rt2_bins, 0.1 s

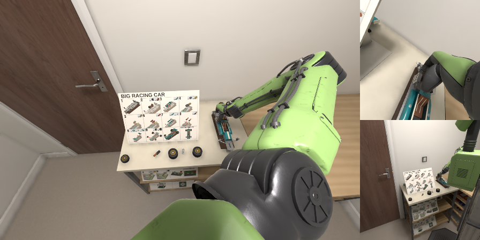R 375 -551 75, 2 -1 -100, 83 -55 2, 13, tips 15 28 124, 15 68 125, 6 45 63, -11 43 56. Base. Head -38 52. Camera 109 -46 718, 48 -38 -79, -61 -79 0

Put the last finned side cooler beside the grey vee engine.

0 128 128 126 128 128 128 255 128 128 128 128 128 128 128 128 128 128 128 128 128 128 128 128 128
